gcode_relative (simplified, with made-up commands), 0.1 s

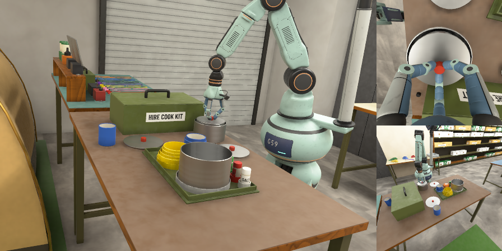R 255 -253 104, 0 1 -100, 81 -59 0, 16, tips 0 -16 145, 14 8 144, -14 8 145. Base. Camera 1362 762 490, -66 -70 -28, -74 67 9

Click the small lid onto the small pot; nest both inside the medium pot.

G91 G1 X-0.2 Y0.1 Z-9.7 A0.0 B0.0 C0.0 S19.1
